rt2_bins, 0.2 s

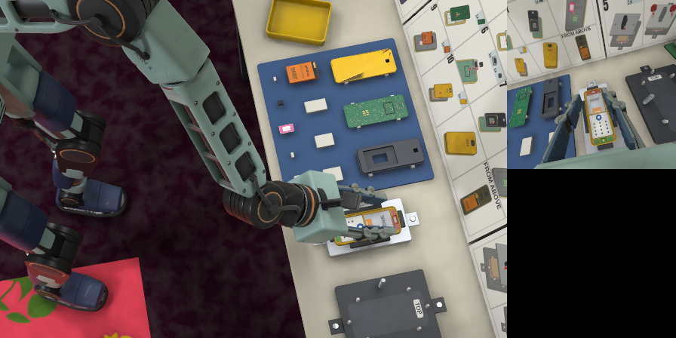R 729 -74 874, 66 26 -71, 37 -93 0, 46. Camera 654 -508 2194, -10 34 -94, 98 18 -4

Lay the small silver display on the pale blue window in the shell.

0 124 150 137 129 126 128 154
